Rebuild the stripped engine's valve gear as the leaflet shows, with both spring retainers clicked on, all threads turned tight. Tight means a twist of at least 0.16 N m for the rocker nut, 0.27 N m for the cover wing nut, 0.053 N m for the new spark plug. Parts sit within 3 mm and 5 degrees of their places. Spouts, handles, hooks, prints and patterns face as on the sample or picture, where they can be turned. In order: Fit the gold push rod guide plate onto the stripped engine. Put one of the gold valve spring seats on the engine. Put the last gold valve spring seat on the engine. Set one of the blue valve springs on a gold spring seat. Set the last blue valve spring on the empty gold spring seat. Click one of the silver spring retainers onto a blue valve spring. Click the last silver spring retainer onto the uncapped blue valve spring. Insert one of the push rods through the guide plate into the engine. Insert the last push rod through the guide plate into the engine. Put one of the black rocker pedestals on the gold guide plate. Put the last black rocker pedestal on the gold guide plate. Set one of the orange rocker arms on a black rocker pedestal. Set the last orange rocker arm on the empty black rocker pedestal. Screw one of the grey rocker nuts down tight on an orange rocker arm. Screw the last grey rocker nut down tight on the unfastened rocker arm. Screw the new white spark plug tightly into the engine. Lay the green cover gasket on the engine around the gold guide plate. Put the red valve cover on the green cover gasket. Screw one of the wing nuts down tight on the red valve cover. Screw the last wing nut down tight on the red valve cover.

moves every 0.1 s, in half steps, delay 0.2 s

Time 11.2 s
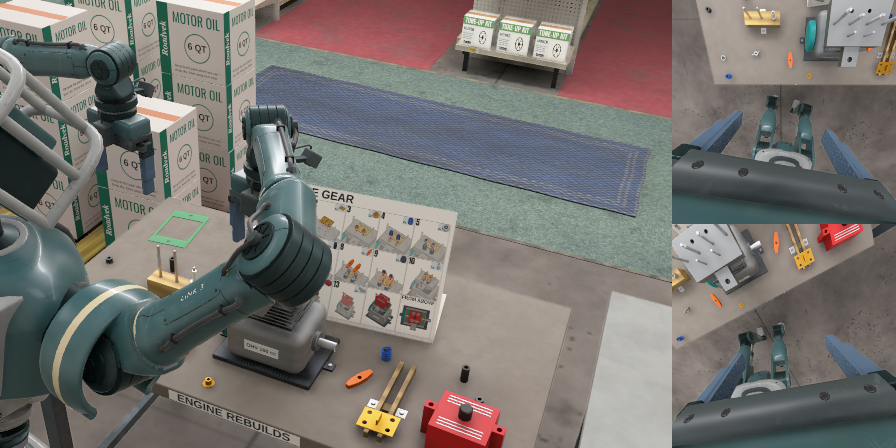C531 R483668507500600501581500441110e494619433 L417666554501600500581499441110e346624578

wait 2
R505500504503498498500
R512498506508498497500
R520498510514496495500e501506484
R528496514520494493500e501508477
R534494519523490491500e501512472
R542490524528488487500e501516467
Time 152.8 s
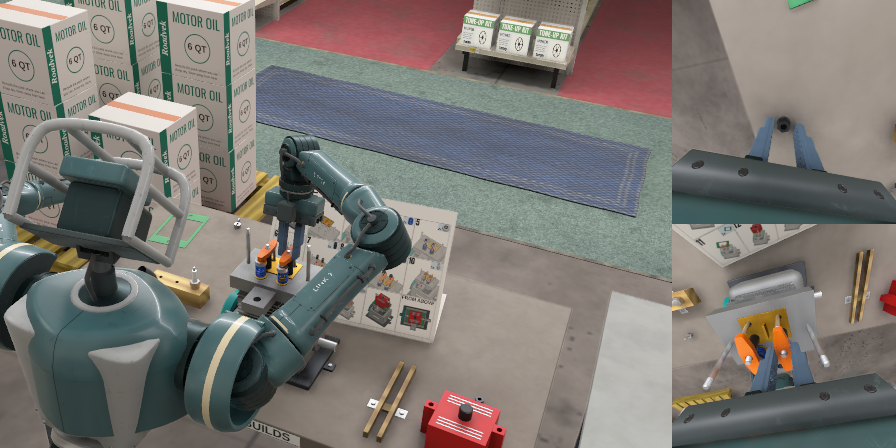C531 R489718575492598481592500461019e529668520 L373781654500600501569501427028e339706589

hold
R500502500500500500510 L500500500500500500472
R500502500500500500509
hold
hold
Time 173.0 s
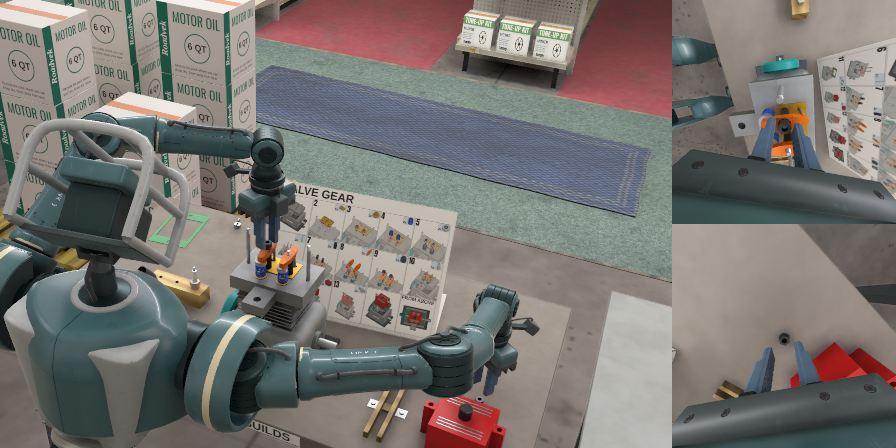C531 R590771543500600501549501413028e554699479 L478714580501600500552499585024e404652567

L500502500500432498500
L500500502502474500500
L499500502500496500500
L500500500500500500476
hold
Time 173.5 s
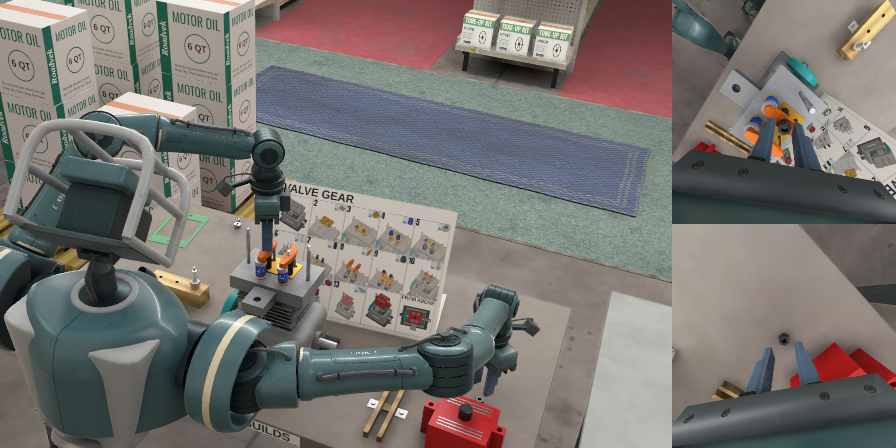C531 R590771543500600501549501413028e554699479 L478714580501600501493499600024e405649563

hold
hold
L500500500500508500500
L500500498500548500500e493516522
L500500500500590500500
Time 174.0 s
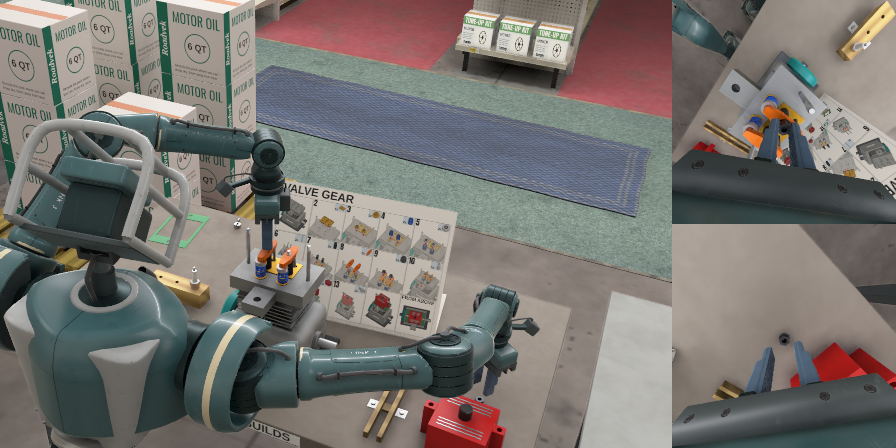C531 R590771544500600501549501413028e554699479 L478714580501600500493500600015e405649563

L500500500500612500500
L500500498500616502500
L500500498500614502500e498522525
L500500498500614500500
L500500498500616500500e499522521
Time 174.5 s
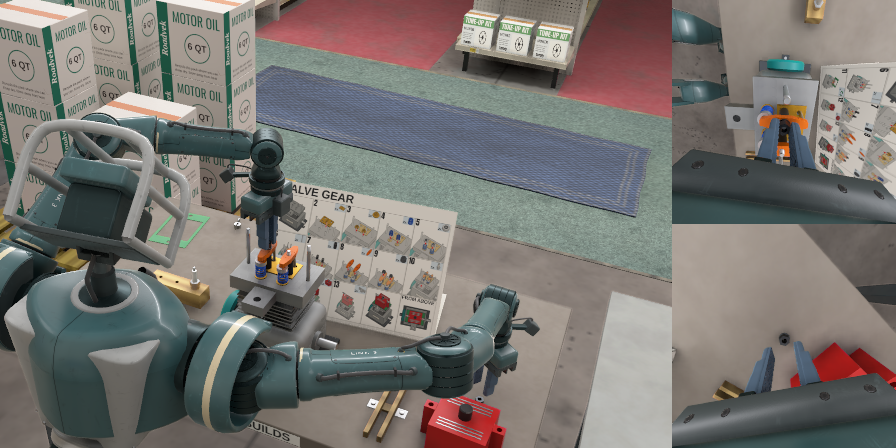C531 R590771544500600501549501413028e554699479 L478714580501600501570499572015e403656571

L500500498500618502500
L500500498500618502500e500522516
L500502498500616502500
L500502498499616502500e501520514
L500502498499616502500
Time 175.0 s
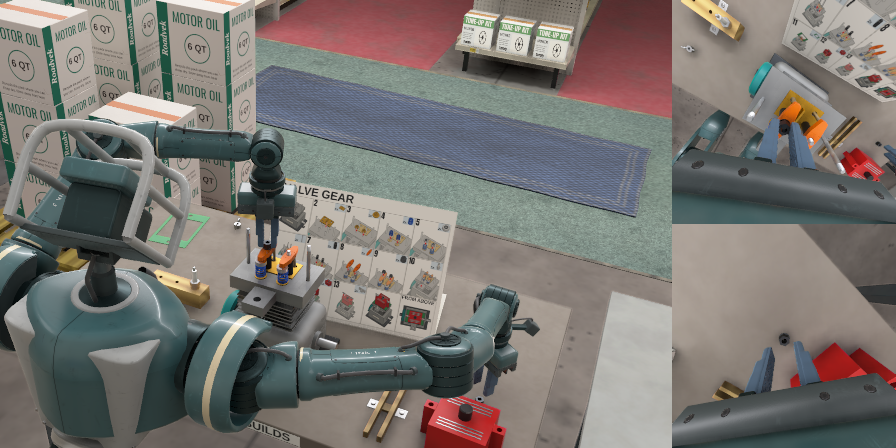C531 R590771544500600501549501413028e554699479 L478714580501600501597499475015e402662577

L500502498500616502500
L500502498500616502500e501514506
L500502498500616502500
L500502498500616502500e503512505
L500502498500616502500
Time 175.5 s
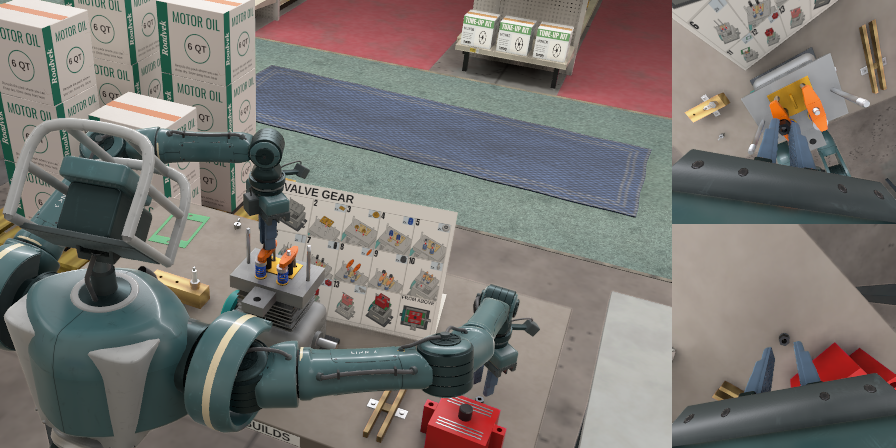C531 R590772544500600501549501413028e554699479 L478714580501600501527500404015e402667579

L500502498500616502500
L500502498500616502500e504518507
L500502498500616502500
L500502498500616502500
L500502498500616502500e503514505
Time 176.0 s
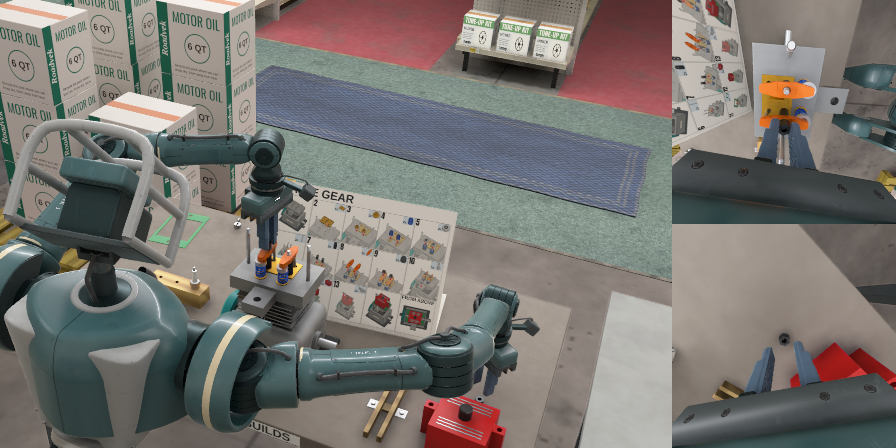C531 R590772544500600501549501413028e554699479 L478714580501600500430501428015e403672582

L500502500500616502500
L500502500500616502500
L500502500500616502500e505516505
L500502500500616502500
L500502500500616502500
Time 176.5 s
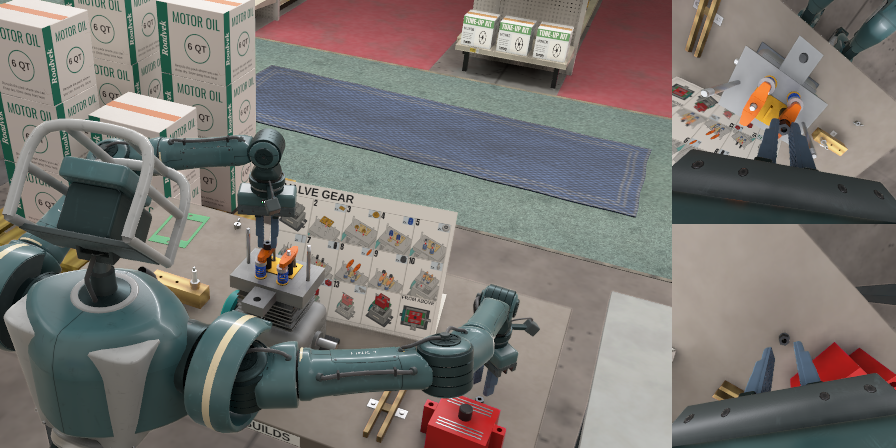C531 R590771543500600501549501413028e554699479 L478715580501600500403501524015e404676583

L500502500500616502500e502510501
L502502500500616502500
L501502498500608502500
L501502498500570500500
L501502498500528500500
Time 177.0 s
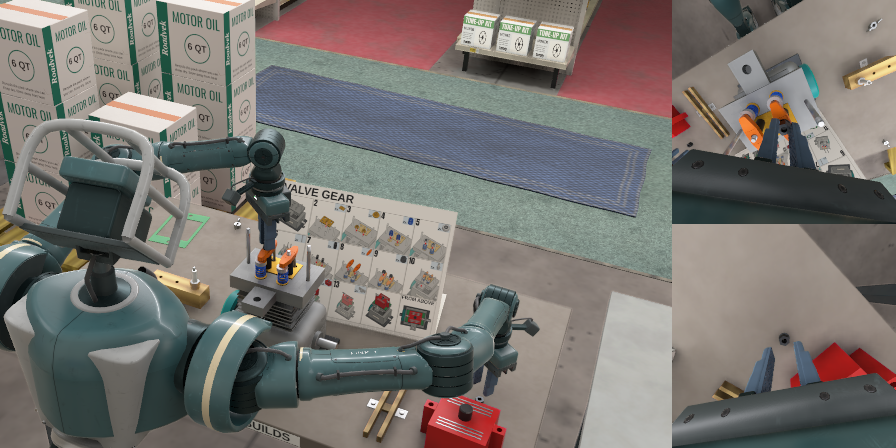C531 R590771544500600501549501413028e554699479 L478715580501600501472500596015e405679584

hold
hold
L501500498500500500510
L501500498500500500509
L500500500
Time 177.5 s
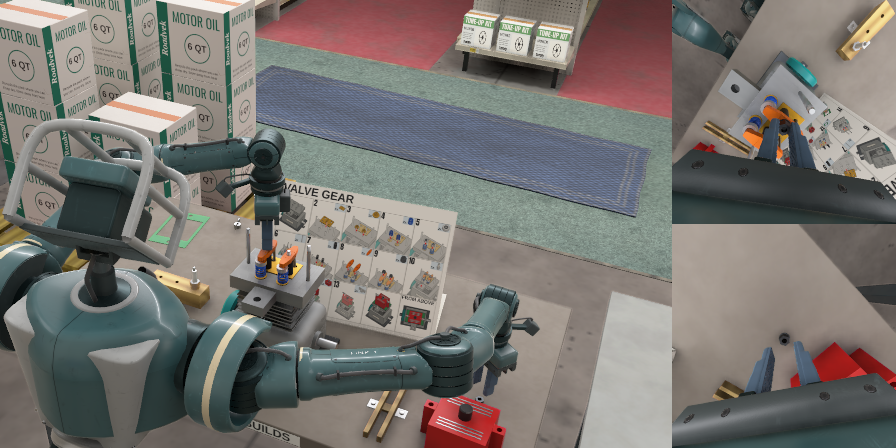C531 R590771544500600501549501413028e554699479 L478715580501600501493500600017e405680584

hold
L500500502500492500500
L500498500500452500500e495488497
L500498500500410500500
L500496500500388500500
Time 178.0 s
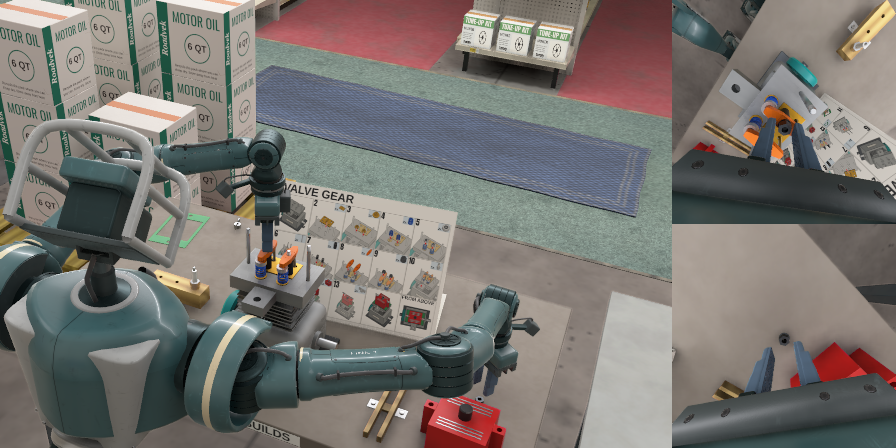C531 R590771543500600501549501413028e554699479 L478715580501600500488500599024e405679584

L500496500500384498500e497486497
L500498500500384500500
L498498500500384500500e495482495
L500500500500384500500
L500500500500384500500
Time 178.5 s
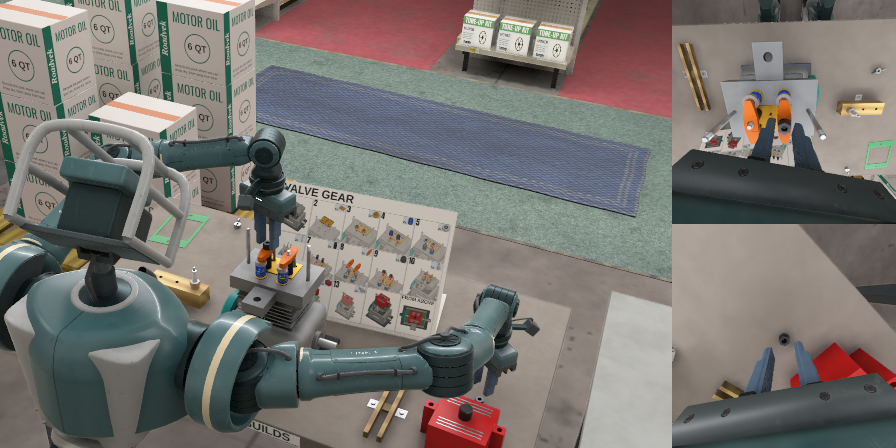C531 R590771543500600501549501413028e554699479 L478714580500600500410500543024e404676583

L500500500500384500500e496484493
L500500500500384500500
L500500500502384500500e494482493
L500500500500384498500
L500500500500384498500e496478491
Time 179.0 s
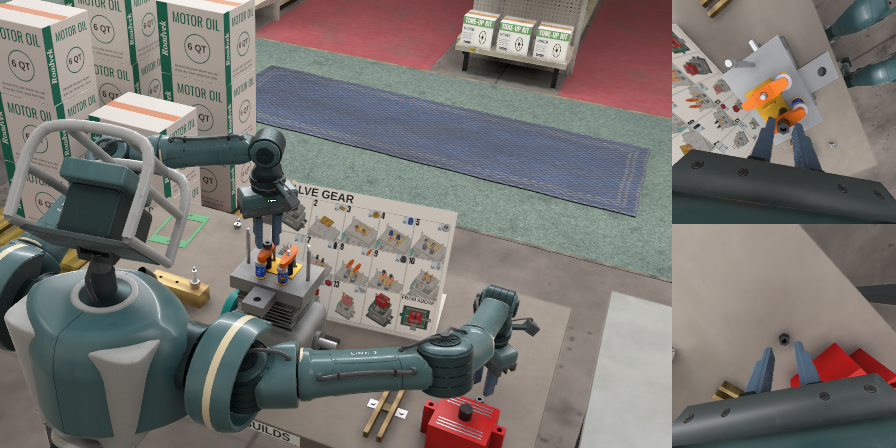C531 R590771543500600501549501413028e554699479 L478714580500600500417500444024e404672582

L500500500500384500500
L500500500500384500500
L500500500500384500500e497478488
L500500500500384500500
L500498500500384500500
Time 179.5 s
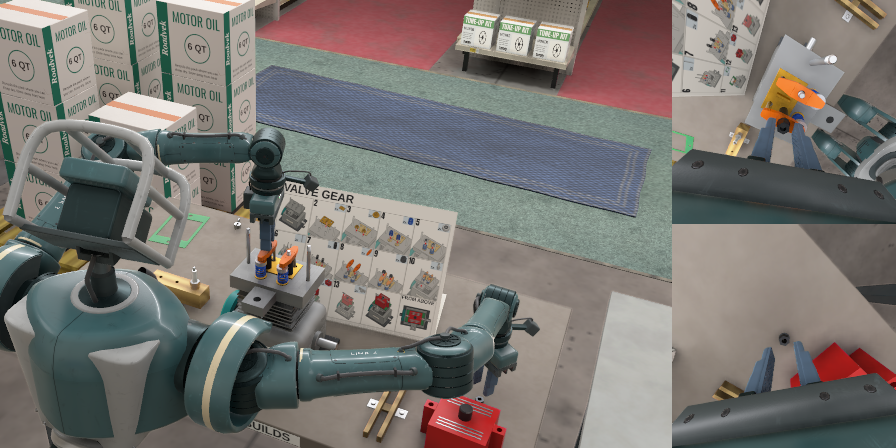C531 R590771543500600501549501413028e554699479 L478714580501600500508500400024e403667579

L500500500500384498500e497478486
L500500502500384498500
L500500500500384500500e500474482
L500500500500384500500
L500500500500384500500
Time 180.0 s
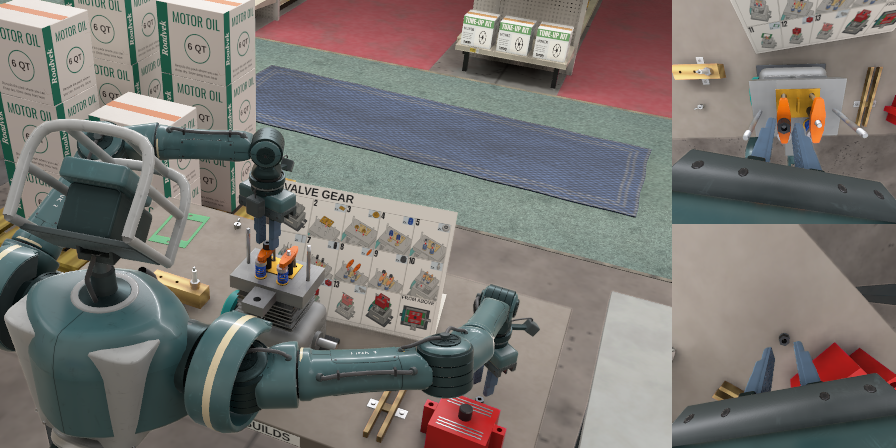C531 R590771543500600501549501413028e554699479 L478714580501600500590499457024e403661575

L500500500500384500500e501476477
L500500500500384500500
L500498500502384500500
L500500500500386498500e502476475
L500502500500384498500
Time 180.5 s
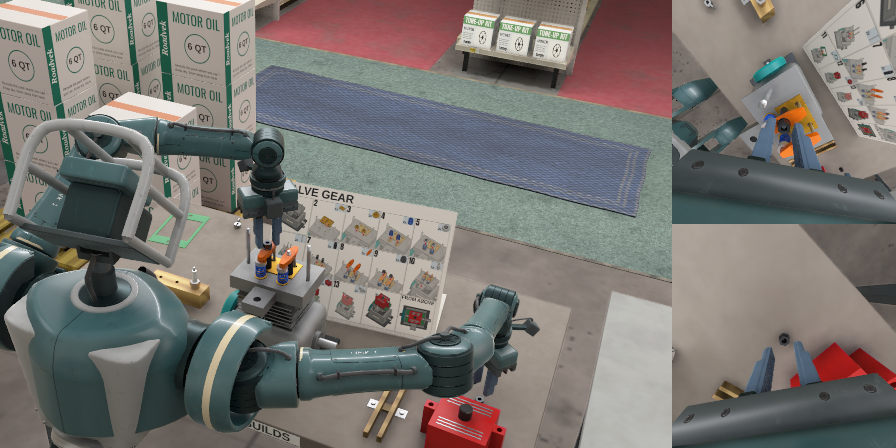C531 R590772543500600501549501413028e554699479 L478714580500600500583500556024e403655570

L500502500500384500500
L500504500500392500500e510476467
L500502500500430500500
hold
L500500500500496500500
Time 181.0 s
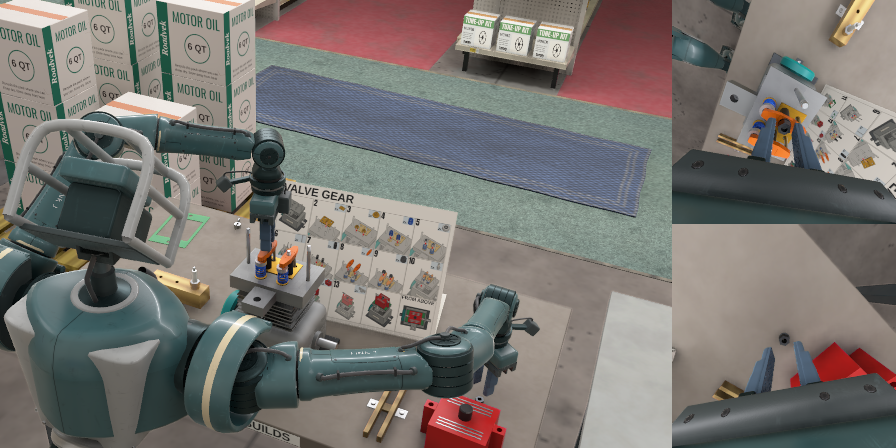C531 R590771544500600501549501413028e554699479 L478715580501600500498500600024e405649563

L500500502500500500476
L500500500
hold
hold
L500502500500508500500
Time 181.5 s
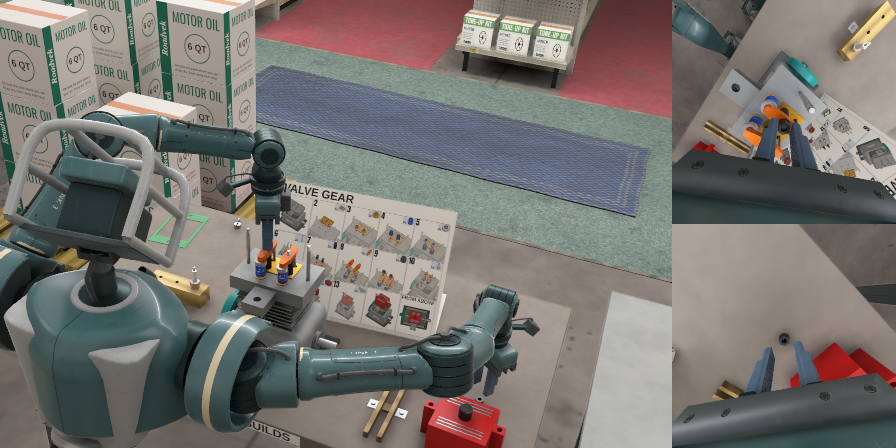C531 R590771543500600501549501413028e554699479 L478715580501600500493500600016e405649563

L500502498500548500500e492516525
L500502498500590500500
L500502498500612500500
L500502498500616500500
L500502498500616500500e496524526
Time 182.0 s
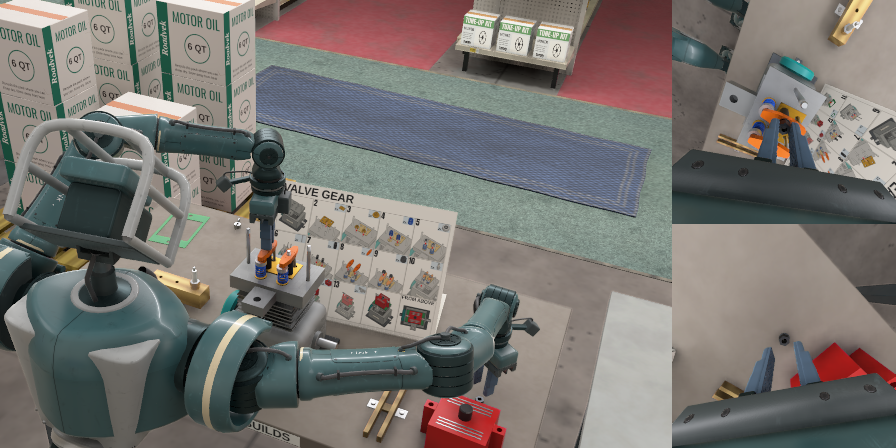C531 R590772544500600501549501413028e554699479 L478715580501600500534499594015e404653569

L500502498500618502500
L500502498500618502500e498522519
L500502498500616500500
L500502498498616500500e498524519
L500502498499618502500
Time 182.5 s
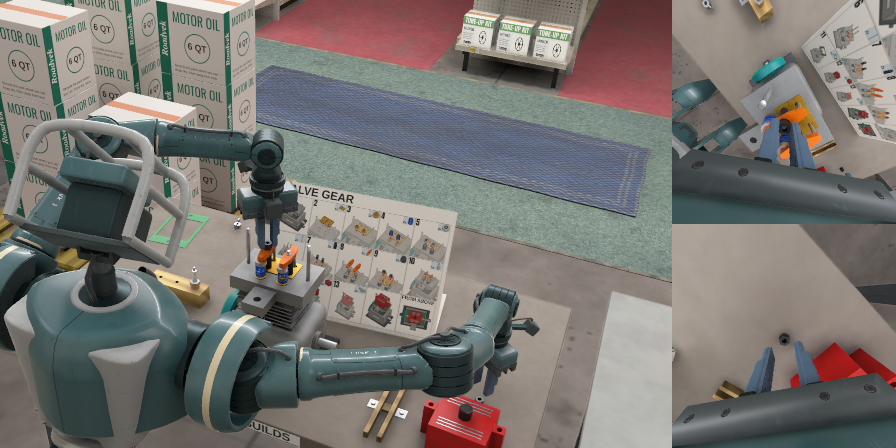C531 R590772544500600501549501413028e554699479 L478715580501600501598499517015e402660575

L500502498500618502500e502522516
L500502498500616502500
L500502498500616502500e503520512
L500502498500616502500e502514508
L500502498500616502500e503512505
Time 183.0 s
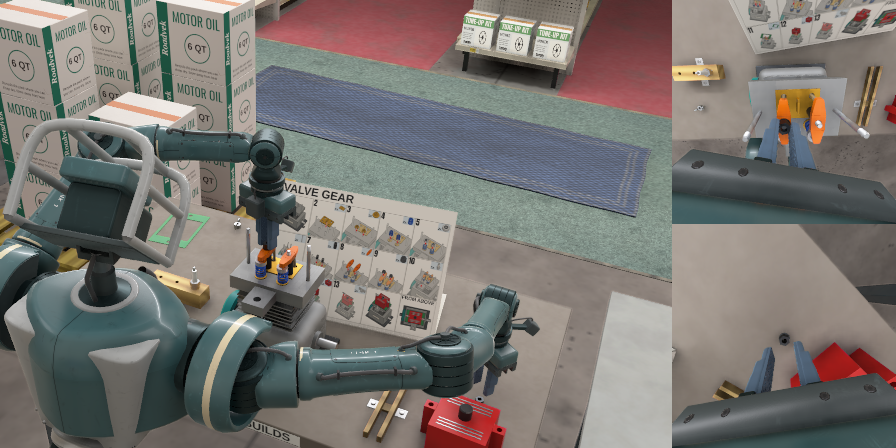C531 R590771543500600501549501413028e554699479 L478715580501600501564500423015e402665579

L500502498500616502500
L500502498500616502500e504520509
L500502498500616502500
L500502498500618502500e504516507
L500502498500616502500
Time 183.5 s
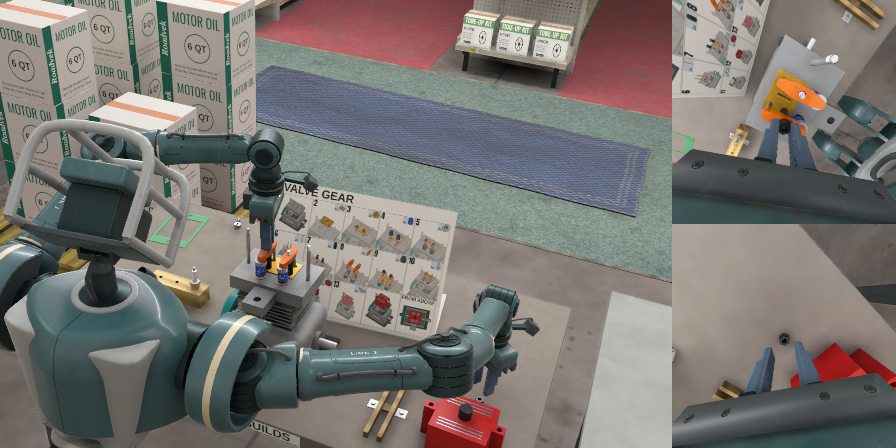C531 R590771544500600501549501413028e554699479 L478715580501600500466501406015e403670581

L500502498500616502500
L500502498500616502500e505516505
L500502498500618502500
L500502498500618502500
L500502498500616502500e505516505
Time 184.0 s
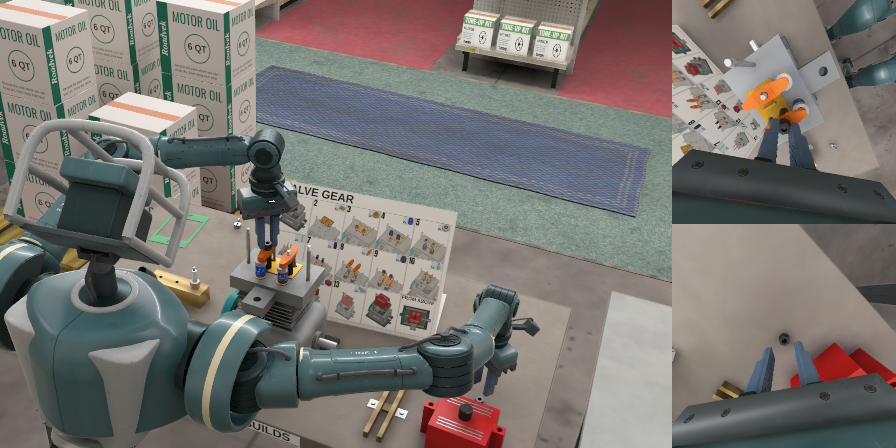C531 R590772543500600501549501413028e554699479 L478715580501600500402501483015e404674583

L500502498500616502500
L500502498500616502500e507512502
L500502498500616502500
L500502498500616502500e504510501
L500502498500608502500
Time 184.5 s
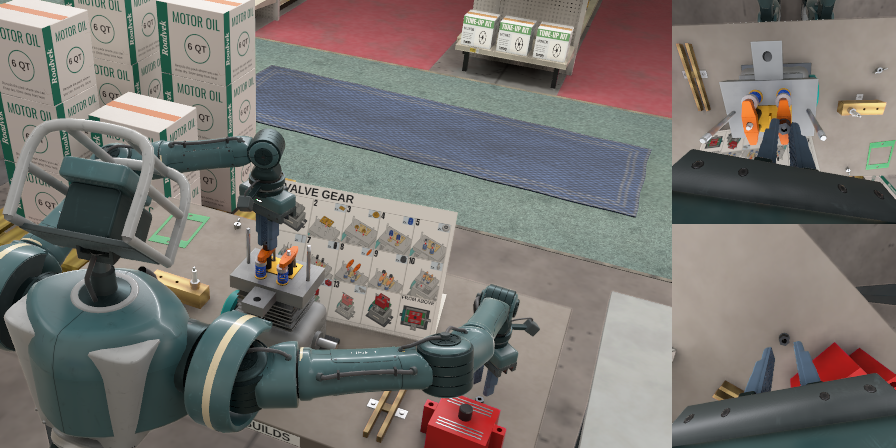C531 R590772544500600501549501413028e554699479 L478715580501600500436501577015e404678584

L500502498500570502500
L500502498500528502500
hold
hold
L500502498500500500510
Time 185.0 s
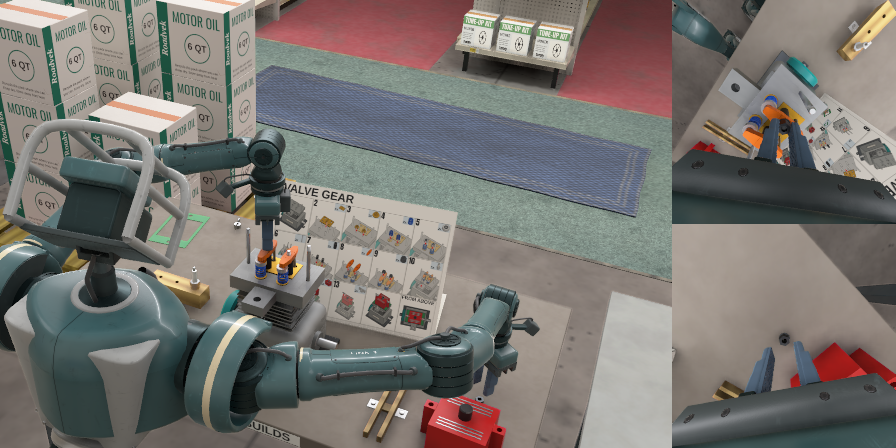C531 R590771544500600501549501413028e554699479 L478715580501600500493500600015e405680585

L500502498500500500509
hold
hold
L500500500500492502500
L500498500500454500500e500492498
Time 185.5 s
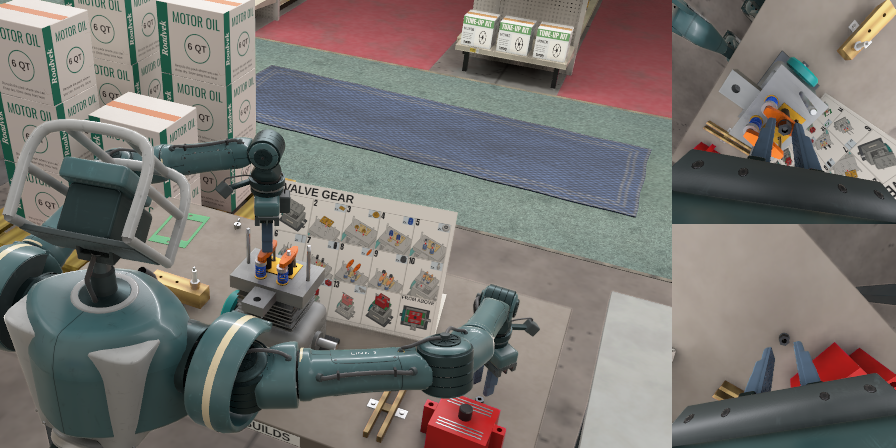C531 R590771543500600501549501413028e554699479 L478715580501600500493500600024e405680585

L500496500500410500500
L500496502500388500500e497482495
L500498500500384500500
L500498500502384500500
L500498500500384500500e495484495
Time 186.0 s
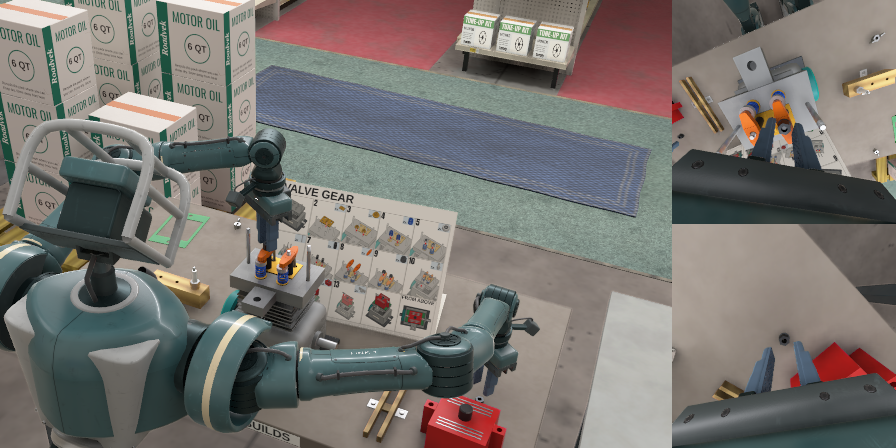C531 R590772543500600501549501413028e554699479 L478714580501600500428500569024e405677584

L500500500500384498500
L500500500500384500500
L500500500500384500500e496482493
L500500500500384500500
L500500500500384500500
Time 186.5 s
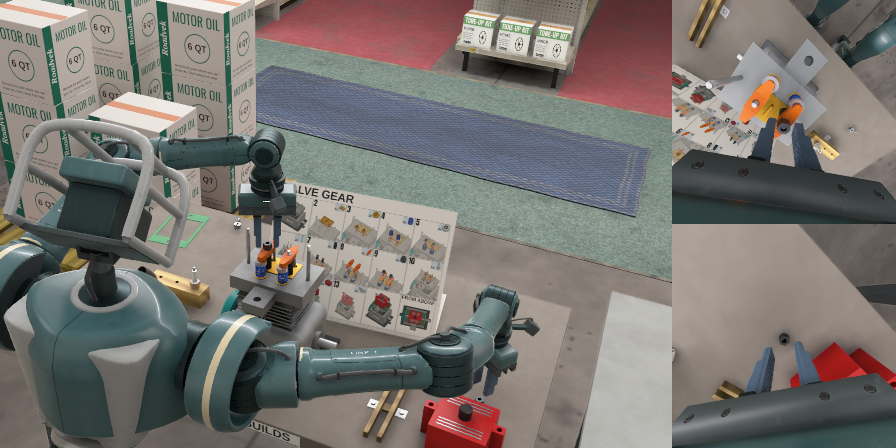C531 R590772544500600501549501413028e554699479 L478714580501600500404501472024e404673582

L500500500500384500500e496484493
L500500500500384500500
L500500500500384498500e495476489
L500500500500384500500
L500498500500384500500
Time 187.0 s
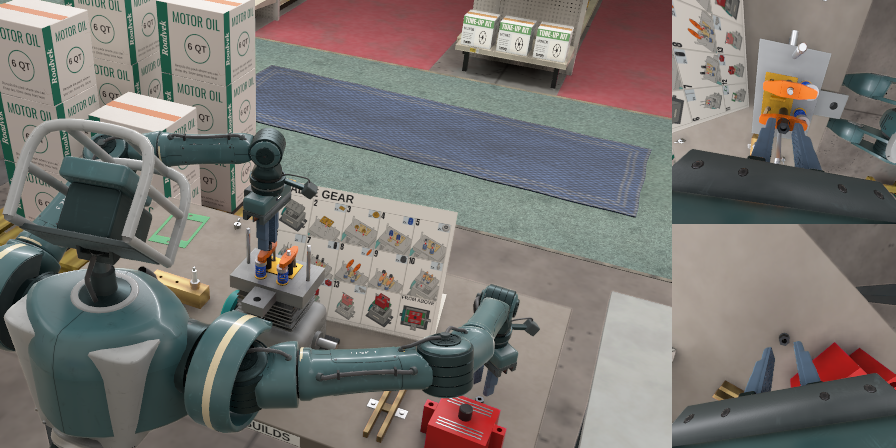C531 R590772543500600501549501413028e554699479 L478714580501600500476500403024e403669580

L500500500500384500500e497478488
L500500500500384498500
L500500500500384500500
L500500500500384500500e500478484
L500500500500384500500
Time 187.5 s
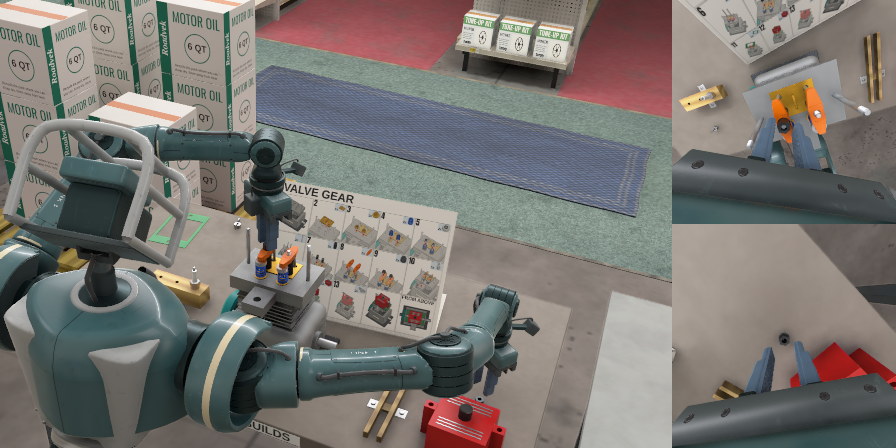C531 R590771543500600501549501413028e554699479 L478714580501600500572499431024e403663577

L500498500502384500500
L500500500500384500500e502476481
L500500500500384498500
L500500500500384498500e501474477
L498500500500386500500
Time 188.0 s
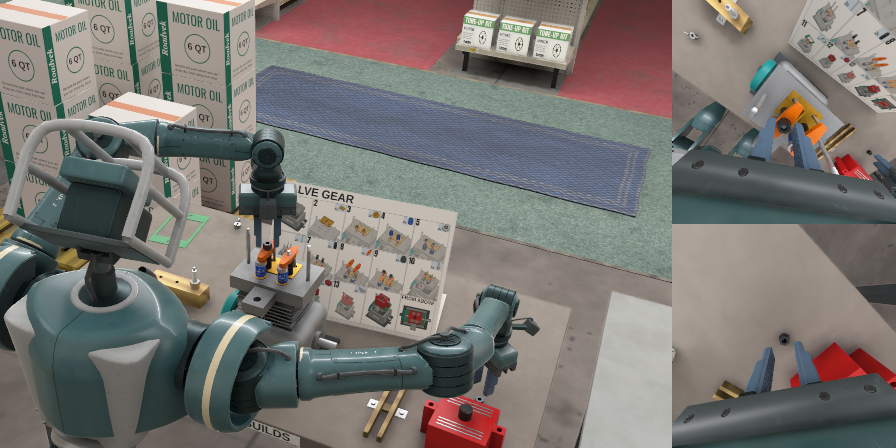C531 R590771543500600501549501413028e554699479 L478714580501600500596499529024e403657573

L500500500500386500500e506476474
L500502500500384500500
L500504500500384500500e507478471
L500504500500392500500e510476465
L500502500502430500500
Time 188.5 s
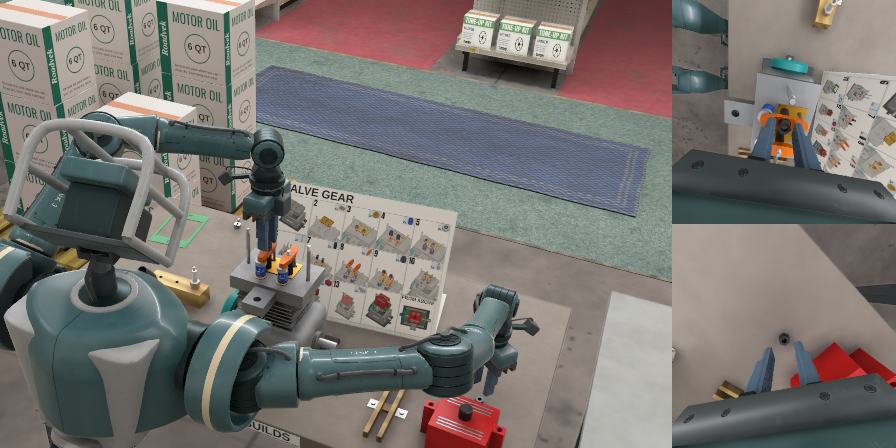C531 R590771543500600501549501413028e554699479 L478715580501600500524500597024e404651566

L500500500502472500500
L500500500
L500500500500500500476
hold
L500500500
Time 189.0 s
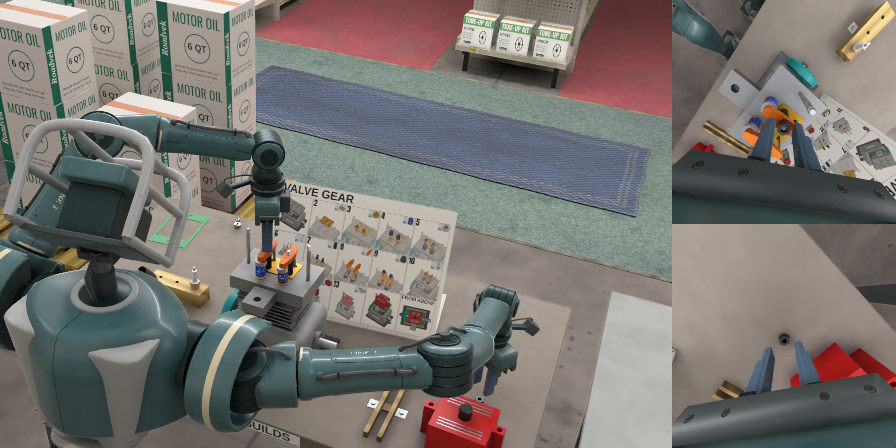C531 R590771544500600501549501413028e554699479 L478715580501600501492499600024e405649562

hold
L500500500500508500500
L500500498498544500500e492516525
L500500500498582500500
L500500500498602500500
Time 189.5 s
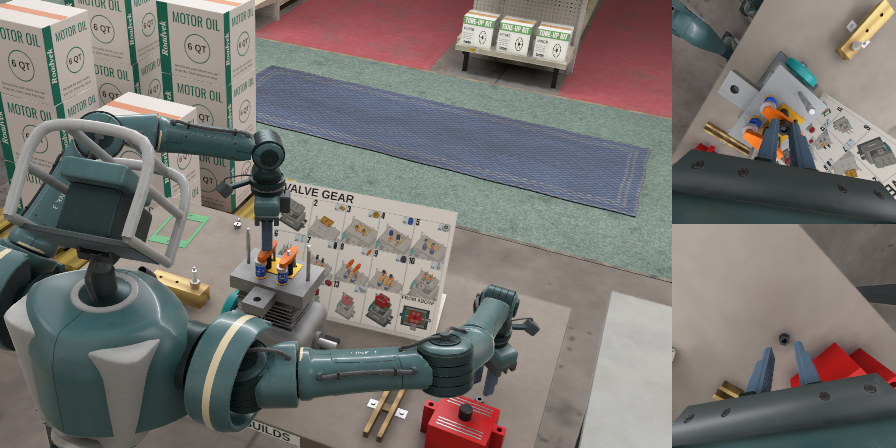C531 R590771543500600501549501413028e554699479 L478715580501600501505499600015e405650564

L501500498500608500500
L501500498500608500500e495522524
L500500498498608500500
L500500498498608500500
L500500498500610502500e498520519
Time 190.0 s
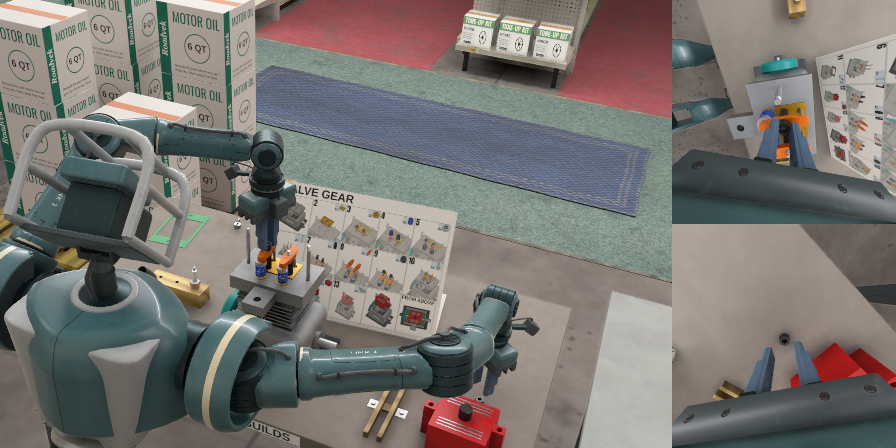C531 R590772544500600501549501413028e554699479 L478715580501600501583499556017e403657572

L500500498500610502500
L500502498500610502500e499520515
L500502500498608500500
L500502502498608500500e499520515
L500502502500608500500
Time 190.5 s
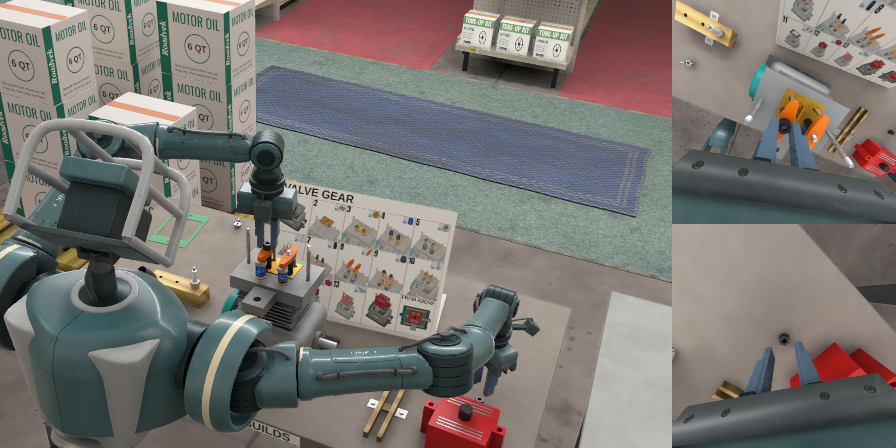C531 R590772543500600501549501413028e554699479 L478715580501600501593500464017e402662577

L500502500500608500500
L500502498500608502500e502516508
L500502500500608502500e503508503
L502502500500608500500
L502502500498608500500e502516508
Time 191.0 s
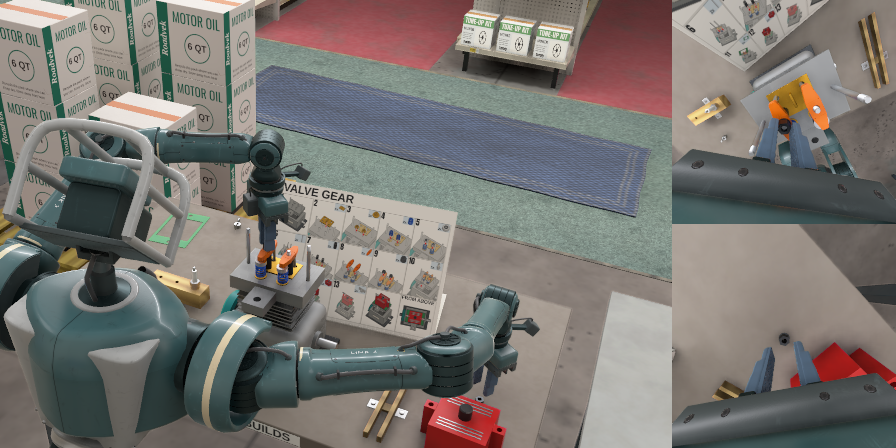C531 R590772543500600501549501413028e554699479 L478715580500600501524501403016e403666579

L501502498500610500500
L500502498500608500500
L500502498500608500500e502516508
L500502498500602502500
L500502498500566502500
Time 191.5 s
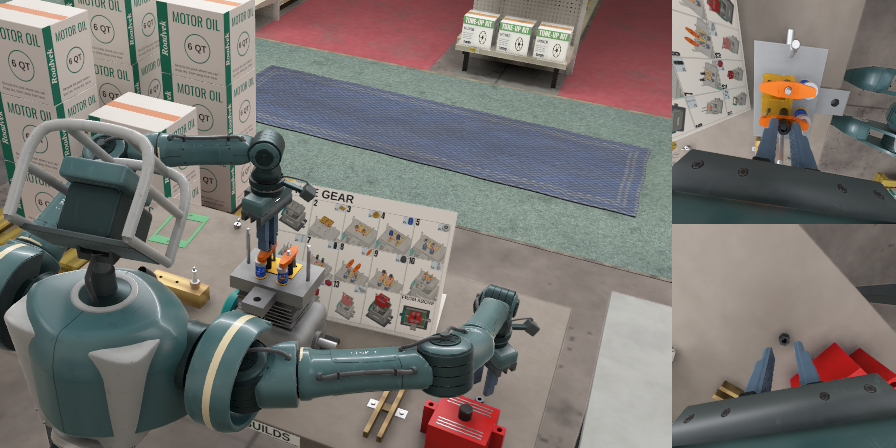C531 R590771544500600501549501413028e554699479 L478715580501600500434501425017e403671582

hold
hold
hold
R500510500 L500500498500502500510
R500520498500502500500 L500500498500502500509
R500534498
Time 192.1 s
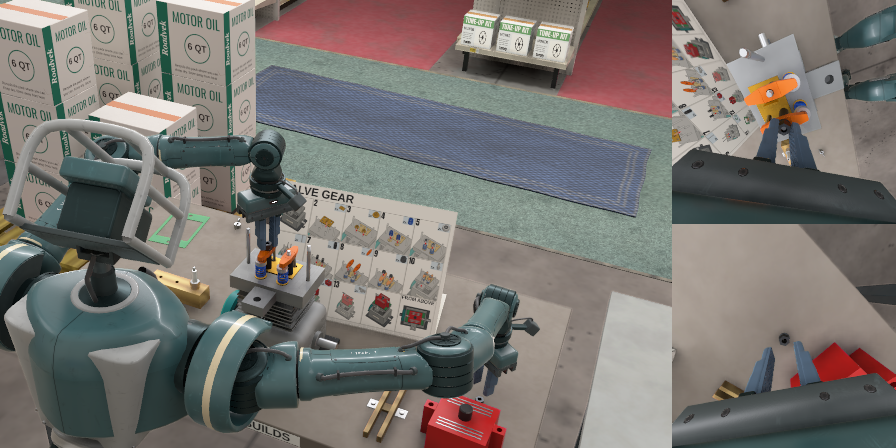C531 R590772544500600501549501413028e554699479 L478715580501600501416501446017e403672582

R500542498
R500538500
R500526500
R500512500
hold
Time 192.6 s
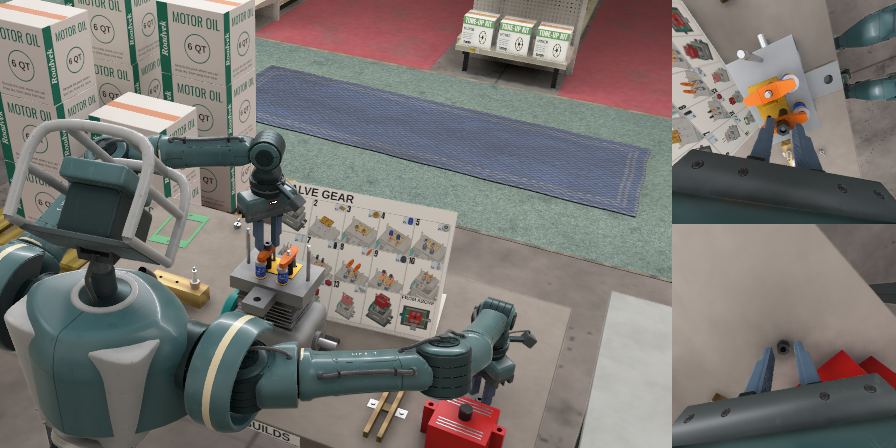C531 R590780543500600501549501413028e554702481 L478715580501600501415501447026e403672582

hold
R500500500500502500472
hold
hold
hold
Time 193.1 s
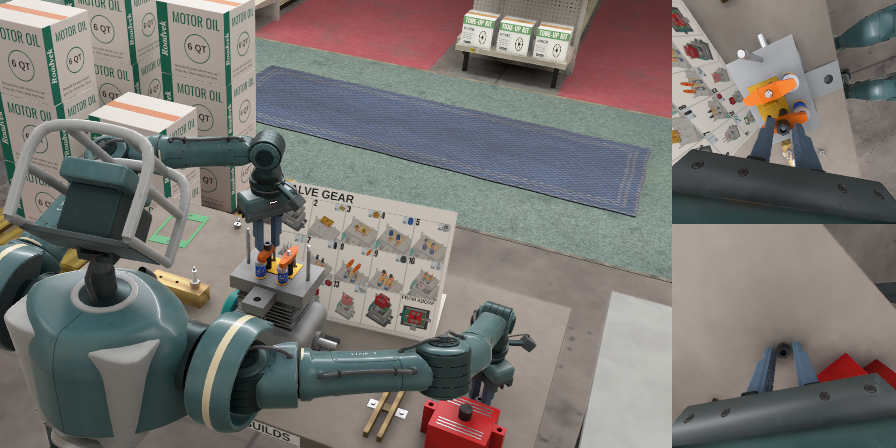C531 R590781543500600501548501412016e554702481 L478715580501600501415501447026e403672582

hold
hold
R498484500500498500500 L500488500
R495466503500496500500 L498472500500498500500
R478442510500490500500 L487454505500488500500
R461426516500484500500 L472446513500480500500
